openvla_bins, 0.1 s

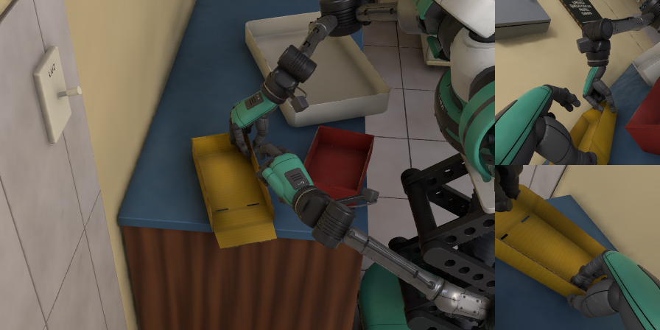R 5 -33 1508, 2 76 65, -98 14 -13, 0, tips 15 38 125, 24 51 125, 7 52 126, -10 40 66, -21 39 60. L 54 23 1350, -34 13 93, 35 94 -1, 75, tips 15 -3 124, 23 -93 125, 6 -94 125, -10 -40 65, -21 -39 59. Base. Camera 981, -1 -76 -65

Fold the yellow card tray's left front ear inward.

129 132 132 128 128 128 0 129 132 125 127 125 127 128 125 126 128 128 128 129 128 128 124 132 135 128 128 128 201 128 128 128 128 128 128 128 128 128 128 128 128 128 128 130 128 128 128
